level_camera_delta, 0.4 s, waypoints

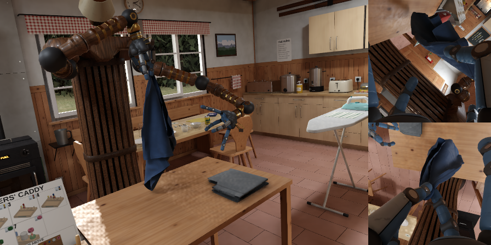R -182 2 1419, 21 97 15, -98 21 4, 0, tips 0 -6 181, 116 0 177, 0 12 183, -116 0 177. L 123 369 1556, -88 34 -32, 31 -8 -95, 79, tips 0 49 179, 143 0 160, 0 -50 179, -146 0 157. Base. Camera 1481, -2 20 98, 100 10 0

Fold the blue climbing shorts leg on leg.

R500499499497490499501t500538472i500500500m500447454r500500500 L502502497500501500501i504500496m500500500r500500501 B500500500
